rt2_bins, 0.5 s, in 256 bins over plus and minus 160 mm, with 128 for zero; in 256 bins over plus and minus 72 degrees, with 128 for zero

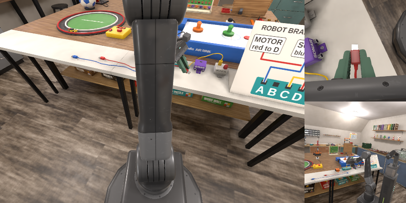R 475 -136 67, -18 -54 -82, -81 55 -19, 16. Base. Camera -91 3 457, 66 3 -75, 4 -100 0

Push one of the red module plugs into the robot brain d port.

0 132 147 141 155 92 90 255 128 128 128
